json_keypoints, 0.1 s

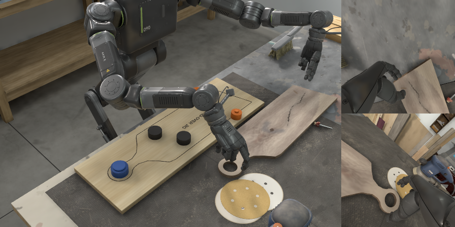R 669 -226 58, 2 0 -100, 100 2 2, 89, tips 15 -5 124, 23 98 126, 7 99 125, -10 40 66, -22 39 59. L 611 345 71, 25 -78 -57, 17 -55 82, 36, tips 15 -21 124, 24 -72 126, 6 -72 125, -10 -40 66, -21 -39 60. Base. Camera 1155 -990 977, -54 55 -64, 71 71 0
{"right": {"points": [666.6, -225.5, 177.6, 614.7, -226.9, 56.5, 723.3, -224.4, 58.7], "thumb": [15.0, -4.9, 124.4], "index": [23.3, 98.4, 125.8], "middle": [6.5, 98.9, 125.1], "ring": [-10.0, 40.4, 65.7], "little": [-21.7, 39.1, 59.3]}, "left": {"points": [581.0, 439.0, 140.1, 615.2, 329.8, 94.4, 606.0, 360.6, 48.4], "thumb": [15.1, -21.2, 124.4], "index": [23.7, -72.5, 125.6], "middle": [6.4, -72.1, 125.0], "ring": [-9.9, -40.4, 66.3], "little": [-21.2, -39.1, 59.9]}, "base": [0.0, 0.0, 0.000]}

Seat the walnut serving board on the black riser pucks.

{"right": {"points": [667.2, -225.6, 152.4, 619.4, -227.0, 31.5, 719.4, -224.7, 33.3], "thumb": [14.8, -0.7, 124.3], "index": [23.4, 95.8, 125.7], "middle": [6.5, 93.9, 125.1], "ring": [-10.1, 40.4, 65.5], "little": [-21.5, 39.1, 59.4]}, "left": {"points": [582.1, 438.7, 117.3, 615.9, 329.6, 70.9, 606.2, 360.8, 24.8], "thumb": [15.2, -20.9, 124.4], "index": [23.8, -72.0, 125.5], "middle": [6.0, -72.3, 125.2], "ring": [-9.9, -40.4, 66.5], "little": [-20.6, -39.2, 59.4]}, "base": [-0.1, -0.2, 0.000]}
